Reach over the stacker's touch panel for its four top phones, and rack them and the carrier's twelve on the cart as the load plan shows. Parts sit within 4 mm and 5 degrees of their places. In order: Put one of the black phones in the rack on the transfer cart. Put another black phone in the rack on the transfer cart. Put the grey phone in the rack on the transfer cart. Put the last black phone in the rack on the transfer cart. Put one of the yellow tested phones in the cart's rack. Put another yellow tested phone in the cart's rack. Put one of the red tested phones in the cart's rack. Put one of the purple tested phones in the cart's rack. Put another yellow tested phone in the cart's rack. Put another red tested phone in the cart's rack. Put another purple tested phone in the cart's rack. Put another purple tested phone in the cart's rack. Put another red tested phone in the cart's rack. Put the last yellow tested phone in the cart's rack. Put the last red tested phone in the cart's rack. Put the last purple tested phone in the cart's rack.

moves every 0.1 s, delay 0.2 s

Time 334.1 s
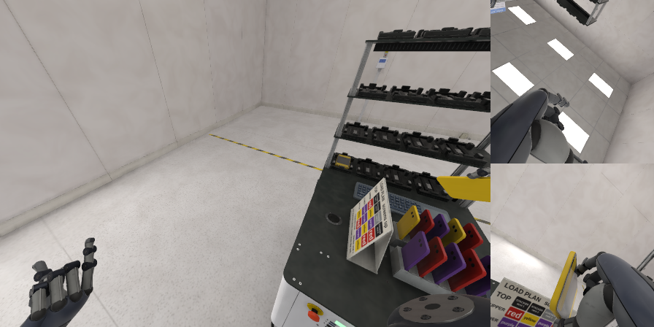C534 R641563319453583532436444552047t515505624i515590625m506545563r490543556l478542551e619510259 L412580292462445574410539482072t515512623i515394623m506456574r490459566l478461559e435629178 E480534

B502500516
B505500531
R498499502 L498501500 B508500544
R497500504 B510500554
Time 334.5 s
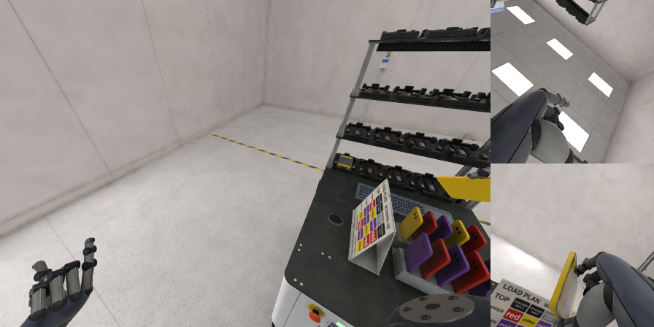C534 R641563319453582532436443552047t515505624i515590625m506545563r490543556l478542551e619510259 L412580292462445574410539482072t515512623i515394623m506456574r490459566l478461559e435629179 E480534

B511501562
R498499500 B511501568
B511501570
B511501570
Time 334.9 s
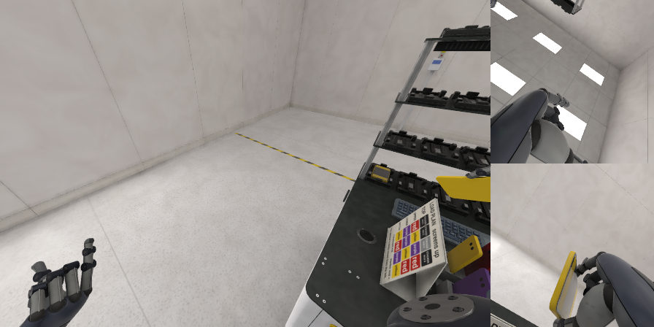C534 R641564320453582532436444552047t515505624i515590625m506545563r490543556l478542551e619510259 L412580291462445574410539482072t515512623i515394623m506456574r490459566l478461559e435629178 E480534

L499500499 B511501567
B510501561
B508501551
B506501539
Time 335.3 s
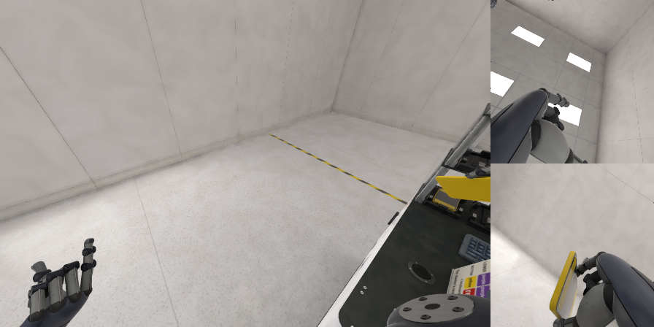C534 R640563320453583532436444552047t515505624i515590625m506545563r490543556l478542551e619509259 L412580291462445574410539482072t515512623i515394623m506456574r490459566l478461559e435629178 E480534

R501499497 L501499499 B503500526
B501500513
R502499497 L501499500
hold
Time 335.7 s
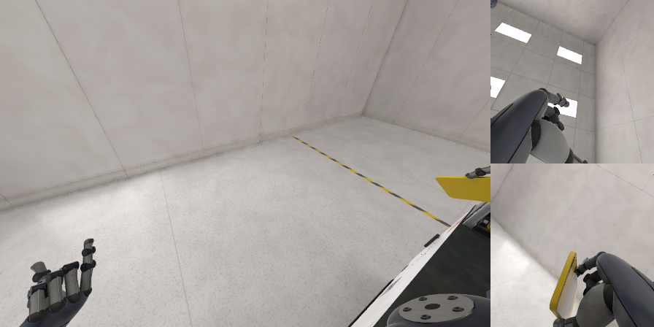C534 R640563320453583531436444552047t515505624i515590625m506545563r490543556l478542551e619509258 L412580291462445574410539482072t515512623i515394623m506456574r490459566l478461559e436629178 E480534

hold
hold
hold
hold
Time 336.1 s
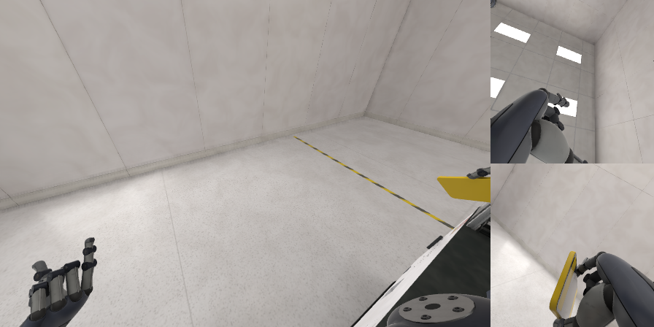C534 R641563319453582532436444552047t515505624i515590625m506545563r490543556l478542551e619509259 L412580292462445574410539482072t515512623i515394623m506456574r490459566l478461559e435629178 E480534

hold
hold
hold
hold
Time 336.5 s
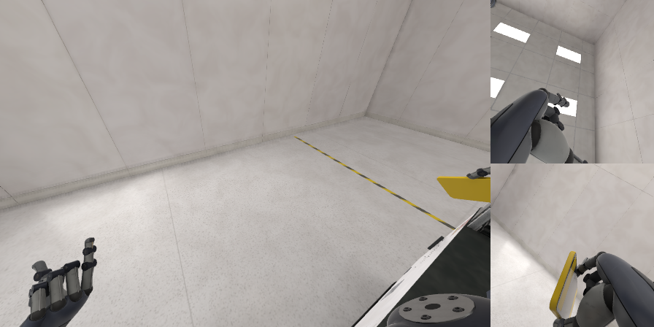C534 R641563319453582532436444552047t515505624i515590625m506545563r490543556l478542551e619510259 L412580292462445574410539482072t515512623i515394623m506456574r490459566l478461559e435629178 E480534

B501500499
B504500496
B509500491
B514500485
B519500478
B524499473
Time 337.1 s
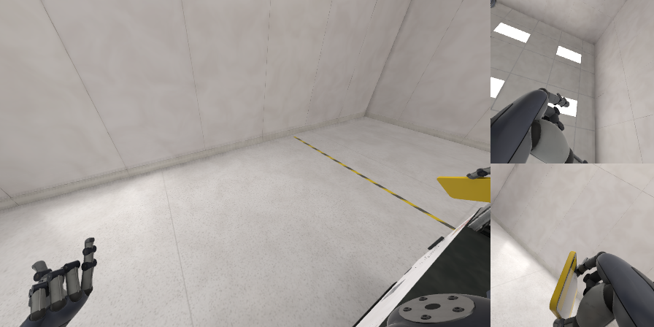C534 R641563319453582532436443552047t515505624i515590625m506545563r490543556l478542551e619510259 L412580292462445574410539482072t515512623i515394623m506456574r490459566l478461559e435629179 E480534

R500499500 L500500501 B529499468
B533498463
R500500500 B537498459
B541498456
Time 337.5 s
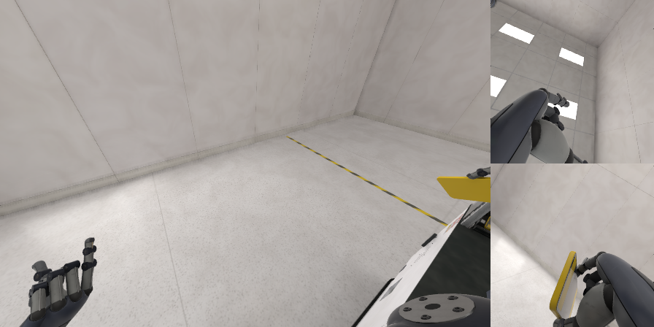C534 R641563319453582532436444552047t515505624i515590625m506545563r490543556l478542551e619510259 L412580292462445574410539482072t515512623i515394623m506456574r490459566l478461559e435629179 E480534

B546497454
B550497449
B553496447
B556496446
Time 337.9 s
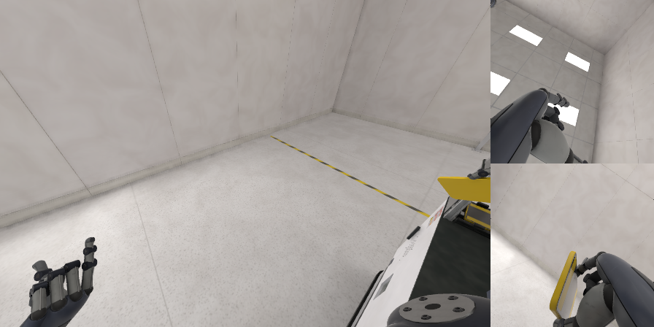C534 R641563319453582532436444552047t515505624i515590625m506545563r490543556l478542551e619510259 L412580292462445574410539482072t515512623i515394623m506456574r490459566l478461559e435629179 E480534

L501500501 B560496444
R501499500 B563495443
B566495439
B568495439
